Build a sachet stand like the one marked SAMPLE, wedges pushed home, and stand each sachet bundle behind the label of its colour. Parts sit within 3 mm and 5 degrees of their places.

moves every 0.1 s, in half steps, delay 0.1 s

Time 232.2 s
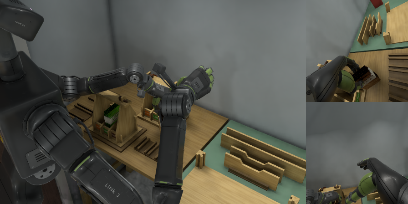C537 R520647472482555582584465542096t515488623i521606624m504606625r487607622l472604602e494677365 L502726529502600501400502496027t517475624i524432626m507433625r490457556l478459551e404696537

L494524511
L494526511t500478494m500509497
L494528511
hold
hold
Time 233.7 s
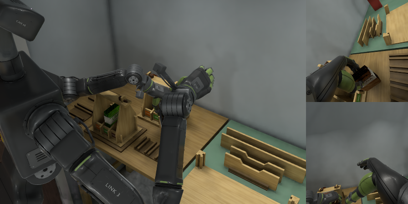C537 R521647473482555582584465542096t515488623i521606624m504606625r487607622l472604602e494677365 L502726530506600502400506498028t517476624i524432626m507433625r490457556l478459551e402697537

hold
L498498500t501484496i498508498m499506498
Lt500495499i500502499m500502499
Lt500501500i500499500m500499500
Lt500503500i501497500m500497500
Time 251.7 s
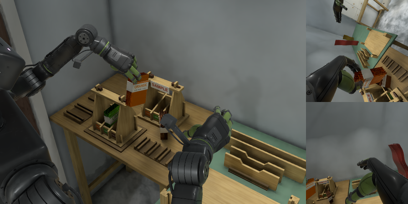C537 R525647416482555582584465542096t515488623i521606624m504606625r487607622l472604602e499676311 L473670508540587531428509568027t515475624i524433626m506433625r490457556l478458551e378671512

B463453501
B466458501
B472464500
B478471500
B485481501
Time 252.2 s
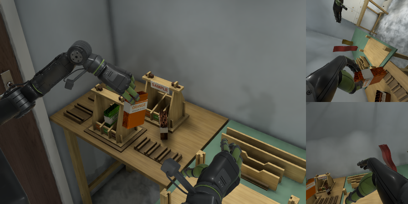C537 R525646387482555582584465542096t515488623i521606624m504606625r487607622l472604602e499677281 L473670478540586531428509568027t515475624i524433626m506433625r490457556l478458551e377671482

B493492500
hold
Lt503478494i498514496
hold
hold
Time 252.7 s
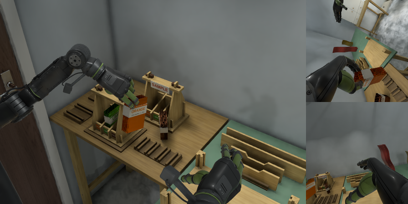C537 R524647384482555581584465542096t515488623i521606624m504606625r487607622l472604602e499677275 L472671476539587530427509568027t515475624i524433626m506433625r490457556l478458551e377671475

hold
hold
hold
hold
hold
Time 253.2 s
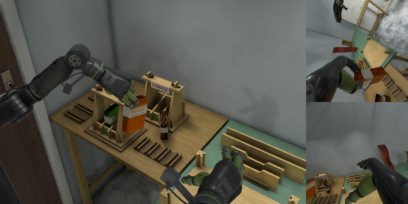C537 R525647383482555582584465542096t515488623i521606624m504606625r487607622l472604602e498676275 L473670475540587531427509568027t515475624i524433626m506433625r490457556l478458551e377671475

L482502512
L462508525502498500500
L443516539503498497500
L431522548505498497500
L426526555505498497500
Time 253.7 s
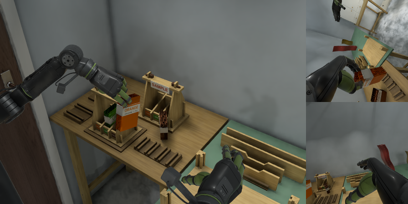C537 R525647383482555582584465542096t515488623i521606624m504606625r487607622l472604602e498677275 L464673482540586533427509568027t515475624i524433626m506433625r490457556l478458551e369671475

L427526557505498497500
L428528555506498499500
L428528553506496499500
L430530552507496496500
L430532552507496496500e441494476
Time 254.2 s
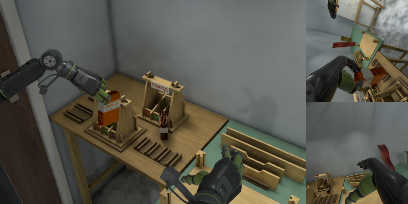C537 R524647383482555582584465542096t515488623i521606624m504606625r487607622l472604602e498677275 L445681497541583538425507566027t515475624i524433626m506433625r490457556l478458551e347668471

L432536552507498496500
L433540550509498496500
L435546547509496496500
L439552546511494495500
L447562540513494495500
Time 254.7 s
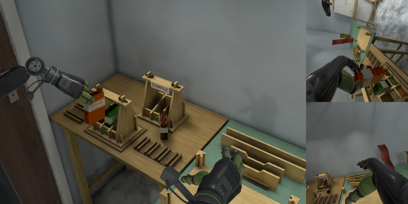C537 R524647383482555582584465542096t515488623i521606624m504606625r487607622l472604602e498677275 L426693512544577546423505564027t515475624i524433626m506433625r490457556l478458551e333671464

L458570532513494495500
L477566517513494493500
L495552503511494494500
L501530496
L501508496504500499500
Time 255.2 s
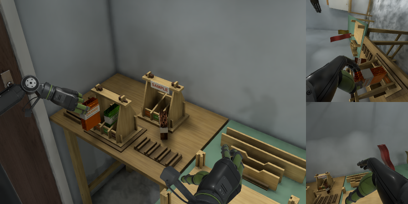C537 R524647384482555582584465542096t515488623i521606624m504606625r487607622l472604602e499677275 L419709518545569556420503560027t515475624i524433626m506433625r490457556l478458551e331683454

hold
hold
L500498498
hold
L501498504
L502500516
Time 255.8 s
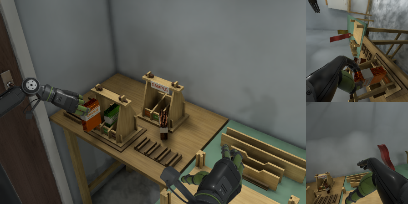C537 R524647384482555582584465542096t515488623i521606624m504606625r487607622l472604602e499677275 L420710518545569557420503561027t515475624i524433626m506433625r490457556l478458551e332684453

L502504526502502502500
L502506528502504502500
L508510525
L513512524
L517510521
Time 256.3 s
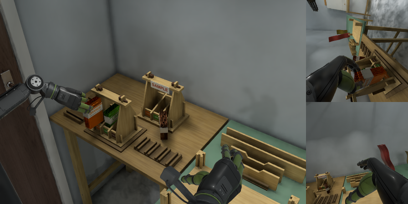C537 R524647384482555582584465542096t515488623i521606624m504606625r487607622l472604602e499677275 L421712525546569556422502562027t515475624i524433626m506433625r490457556l478458551e336684457

L517502523502500498500
L517498523503500497500
L520496524
L520498524504500499500
L520496524503500497500
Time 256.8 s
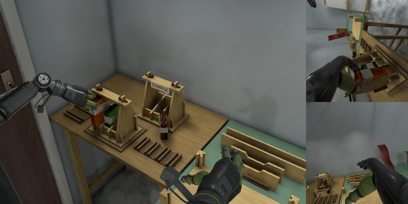C537 R524647384482555582584465542096t515488623i521606624m504606625r487607622l472604602e499677275 L427714533547567557422502562027t515475624i524433626m506433625r490457556l478458551e345685461

L516502519
L508510510503500497500
L502520500
L496524493505500497500
L492532490507500496500
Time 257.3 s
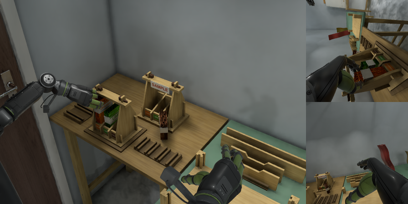C537 R524647383482555582584465542096t515488623i521606624m504606625r487607622l472604602e498677275 L430716536549564559422502562027t514475624i523433626m506433625r490457556l478458551e351686463

L491538488507500494500
L492542492505500497500t504477494i499512497
L494538493
L498524498
hold
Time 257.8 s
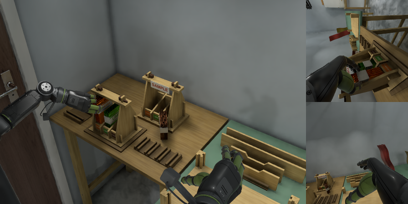C537 R524647383482555582584465542096t515488623i521606624m504606625r487607622l472604602e499677275 L429720535551558563422502562027t509476624i523434625m506433625r490457556l478458551e349690459

hold
hold
L497520495500500500500
L497524495502500500500t508476494
L497526495
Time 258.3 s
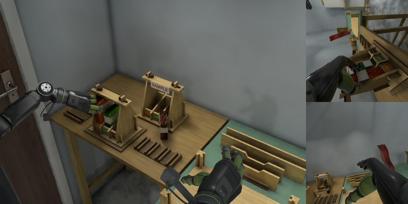C537 R524647383482555582584465542096t515488623i521606624m504606625r487607622l472604602e499677275 L429720535552557564421502562027t509476624i523434625m506433625r490457556l478458551e349691458

L497524495498502502500
hold
L497524497
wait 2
L498500502500500500500
hold
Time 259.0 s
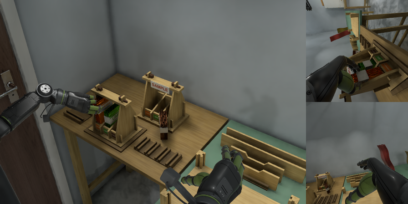C537 R524647383482555582584465542096t515488623i521606624m504606625r487607622l472604602e499677275 L429720535553555565422502562027t508476624i523434625m506433625r490457556l478458551e349692458

Lt507477493
hold
hold
hold
L498498498500500500500
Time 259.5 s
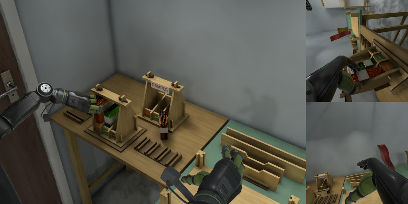C537 R525647383482555582584465542096t515488623i521606624m504606625r487607622l472604602e499677275 L429720535553555565422502562027t510475624i523433626m506433625r490457556l478458551e349692458

hold
hold
Lt505477494
L498496498
hold
hold
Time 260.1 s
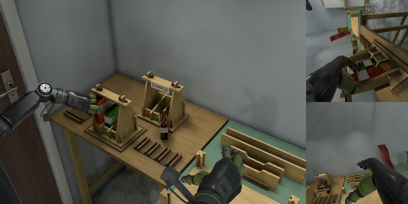C537 R524647383482555582584465542096t515488623i521606624m504606625r487607622l472604602e499677275 L429719535553555565422502562027t510476624i523433626m507433625r490457556l478458551e349691458

L500498498
Lt503484496i499509497m500507497
Lt501495499i500503499m500502499
Lt500501500i500499500m500499500
Lt500503500i500497500m500497500
Lt501505500i500494500m500495500r500500501
Lt503504500i500494500m500495500r500502503l500502504
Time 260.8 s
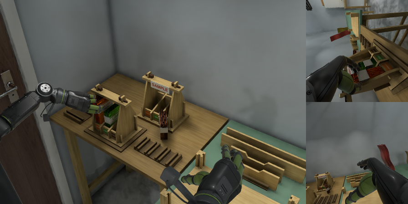C537 R524647383482555582584465542096t515488623i521606624m504606625r487607622l472604602e499677275 L429719535553555565422502562033t510478624i524431626m507430625r490457556l478458551e349691458

Lt504501500i500496500r500502506l500501503
Li500499500m500499500r500501504l501502506
Lt502499500r500500502l501501504
Lr500500502l501501504
hold
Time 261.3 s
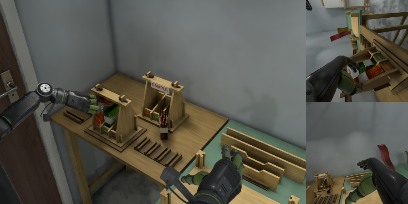C537 R524647383482555582584465542096t515488623i521606624m504606625r487607622l472604602e499677275 L429719535553555565422502562039t514480624i524426626m507426625r490459562l479461558e349691458

Lr500500502
L497498495r500500502l500500501
L488502482497500505500r500500502
L479504470r500500502
L476492466
L477480468
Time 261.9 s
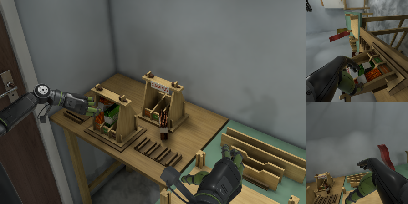C537 R524647384482555582584465542096t515488623i521606624m504606625r487607622l472604602e499677275 L426720531552557564422501562039t514480624i524426626m507426625r490459565l479461560e345691456

L485482481
Lt501499500
hold
hold
hold
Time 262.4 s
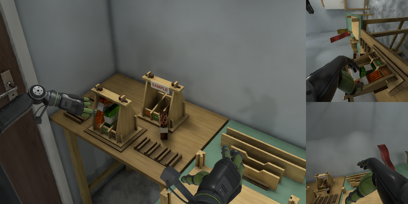C537 R525647384482555582584465542096t515488623i521606624m504606625r487607622l472604602e499677275 L423718528552557564422501562038t515480624i524426626m507426625r490459566l479461560e340691453

hold
hold
Lm499501500
Lm497504501
Lm498509497
Lm499509497
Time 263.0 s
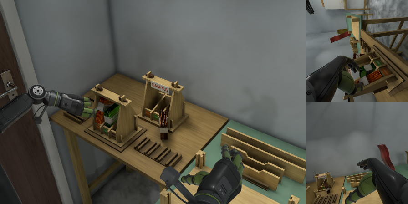C537 R524647383482555582584465542096t515488623i521606624m504606625r487607622l472604602e499677275 L423718528552557564422502562038t515480624i524426626m506428626r490459566l479461560e340691453

Lm500509497
Lm500508496
Lm500508496
Lm500508496
Lm500508496
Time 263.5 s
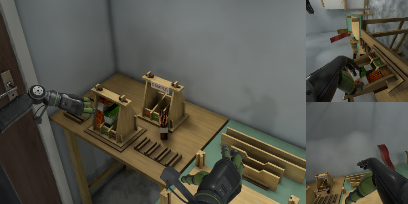C537 R524647383482555582584465542096t515488623i521606624m504606625r487607622l472604602e499677275 L423718528552557564422502562030t515479624i524426626m505442620r490459566l479461560e340691453

Lm500507495
Lm500507495
Lm500507495
Lm501507495
L498500498m501506494
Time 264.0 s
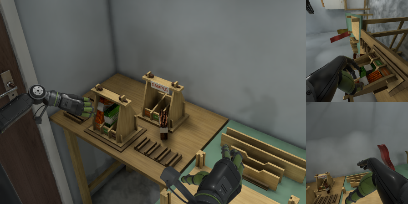C537 R524647383482555582584465542096t515488623i521606624m504606625r487607622l472604602e499677275 L423718528552557564422502562024t515479624i524426626m504454613r490459566l479461560e340691453

L493516504506502499500m502506494
L487536507514502497500m501506494
L484550512518502496500m500506494
L481558515520502496500m500505494
L483556518520502496500m500505493
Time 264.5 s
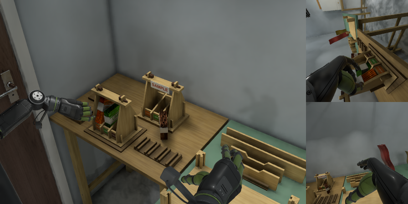C537 R524647383482555582584465542096t515488623i521606624m504606625r487607622l472604602e499677275 L421725530553551568422498563019t515479624i524426626m506464603r490459566l479461560e342695450

L490550519516502497500m500505493
L500534518510502498500m499504493
L507520515m499503494
L506508509m500501496
Lm500500497
